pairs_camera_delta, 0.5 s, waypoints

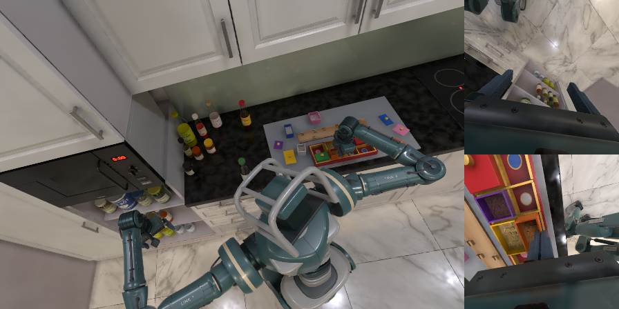R 513 -4 1144, 21 53 82, 13 82 -56, 2. L -294 332 974, 21 53 82, -81 57 -16, 110. Base. Camera 1118, -21 -53 -82

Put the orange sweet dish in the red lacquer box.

R: position x=+3 y=+6 z=+10 grip=-2 | base forward=+0 left=+0 turn_left=+0.0
